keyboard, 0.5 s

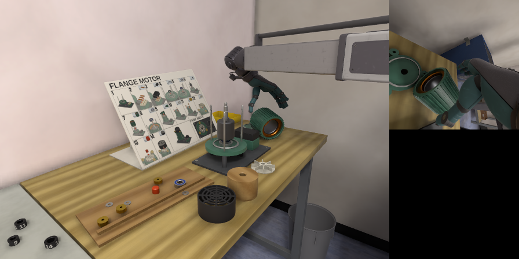R 274 257 954, 8 94 -32, 97 0 26, 93, tips 15 -21 117, 21 114 113, 4 115 117, -13 116 113, -28 111 91. Base. Camera 1194, -1 33 94, 100 4 0

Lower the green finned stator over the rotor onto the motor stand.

> f51 s1
